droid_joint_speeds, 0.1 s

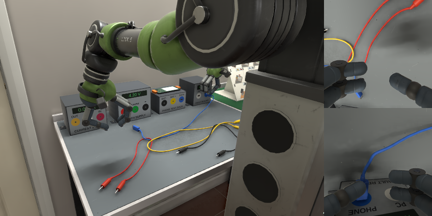R joints 13 -1 88 -23 -76 -108, 454 -314 63, 0 25 -97, -17 95 25, 27, tips 0 -23 130, 12 21 130, -12 21 131. L joints 5 -34 122 -20 -76 -107, 259 229 112, -1 -32 -95, 27 91 -31, 26, tips 0 22 129, 12 -21 131, -12 -21 131. Torso joints 825. Base. Camera -267 402 392, 78 -49 -38, -53 -85 1

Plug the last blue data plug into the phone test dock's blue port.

[-0.78, -0.16, 0.16, -0.28, -0.24, 0.55, 0.79, 0.000, 0.000, 0.000, 0.000, 0.000, 0.000, 0.000, 0.000, 0.000, -0.01, 0.00, 0.00, 0.00, 0.00, 0.01, 0.79, 0.000, 0.000, 0.000, 0.000, 0.000, 0.000, 0.000, 0.000, 0.000, 0.000, 0.000, 0.000, 0.00]
